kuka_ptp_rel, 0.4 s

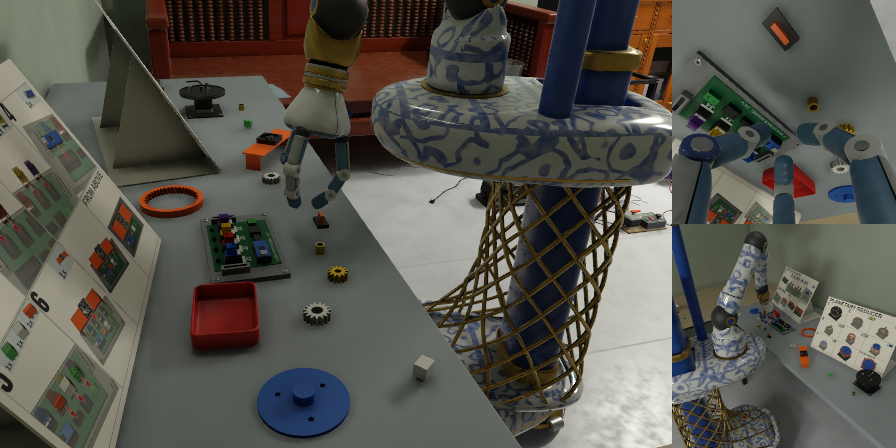R joints -23 33 31 126 -66 16 -17, 337 338 80, 17 24 -96, -60 80 9, 26, tips 0 -22 147, 18 10 147, -18 10 147. Torso joints 504. Base. Camera 290 1082 427, 0 -89 -46, -100 -1 3

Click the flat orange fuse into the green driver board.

PTP_REL {A1 -23.15, A2 -5.54, A3 -25.66, A4 5.75, A5 -8.54, A6 -13.97, A7 26.97}
